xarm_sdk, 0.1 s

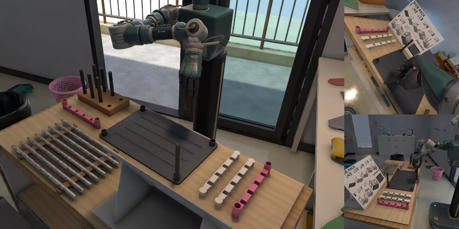R 402 217 976, -1 -1 -100, 89 45 -1, 9, tips 15 34 124, 24 57 126, 6 60 126, -9 40 63, -21 39 57. Base. Camera 1198 722 1536, -65 -49 -58, -61 79 2
arm.set_servo_cartesian([401.6, 216.5, 976.1, -179.3, 0.2, 117.0])
arm.set_gripper_position(82)
arm.move_thumb(15.1, 34.3, 124.4)
arm.move_index(24.1, 57.4, 126.2)
arm.move_middle(6.1, 59.7, 125.5)
arm.move_ring(-9.5, 40.3, 62.9)
arm.move_little(-21.1, 39.5, 56.6)
base.move(0.0, 0.0, 0.0)

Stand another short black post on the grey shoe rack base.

arm.set_servo_cartesian([393.2, 271.8, 974.2, -179.5, 0.2, 119.0])
arm.set_gripper_position(0)
arm.move_thumb(15.3, 37.5, 124.2)
arm.move_index(24.1, 55.0, 125.1)
arm.move_middle(6.1, 58.6, 124.8)
arm.move_ring(-9.6, 40.4, 63.3)
arm.move_little(-20.7, 39.4, 56.9)
base.move(0.0, -0.1, 0.0)
